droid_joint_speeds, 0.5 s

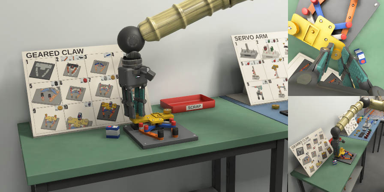R joints 106 20 56 78 -67 -67 -117, 878 -64 832, 0 0 -100, 26 97 0, 23. Torso joints 568. Base. Camera 55 869 1188, 62 -74 -24, -77 -63 -4

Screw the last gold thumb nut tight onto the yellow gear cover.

[0.05, -0.04, -0.10, -0.01, 0.09, 0.06, 0.86, 1.00, 0.001, 0.000, 0.000, 0.000]
